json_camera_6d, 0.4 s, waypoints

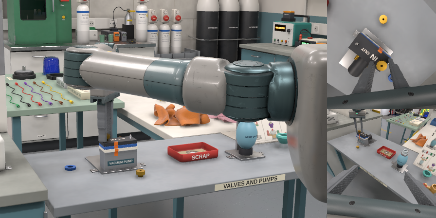R 469 -41 1580, -75 40 54, 53 -14 84, 128. L -182 85 1719, -2 98 21, -28 20 -94, 38. Base. Camera 568, 2 -98 -22
{"right": {"position": [0.469, -0.041, 1.580], "rotation": [-0.407, -0.908, 0.102, 0.526, -0.142, 0.839], "gripper": 0.128}, "left": {"position": [-0.182, 0.085, 1.719], "rotation": [0.959, 0.076, -0.272, -0.282, 0.200, -0.938], "gripper": 0.038}, "base": [0.000, 0.000, 0.000]}

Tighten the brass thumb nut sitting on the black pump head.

{"right": {"position": [0.469, -0.041, 1.580], "rotation": [-0.407, -0.907, 0.103, 0.526, -0.141, 0.839], "gripper": 0.128}, "left": {"position": [-0.182, 0.085, 1.719], "rotation": [0.706, -0.142, 0.694, 0.708, 0.161, -0.688], "gripper": 0.038}, "base": [0.000, 0.000, 0.000]}
